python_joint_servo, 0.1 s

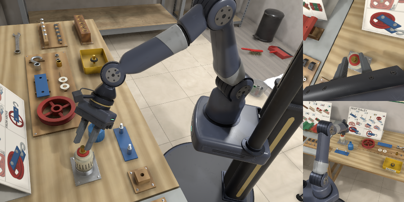R joints -34 37 78 35 37 123, 516 401 929, 23 57 -79, 93 -38 0, 32. Torso joints 412. Base. Camera 292 831 1543, 7 -74 -67, -98 -19 10
arm.servo_j([-0.592, 0.646, 1.364, 0.612, 0.646, 2.145])
arm.gripper.move(0.032)
torso.move(0.412)
base.move(0.000, 0.000, 0.000)

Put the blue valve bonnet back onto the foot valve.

arm.servo_j([-0.551, 0.618, 1.320, 0.524, 0.796, 2.155])
arm.gripper.move(0.071)
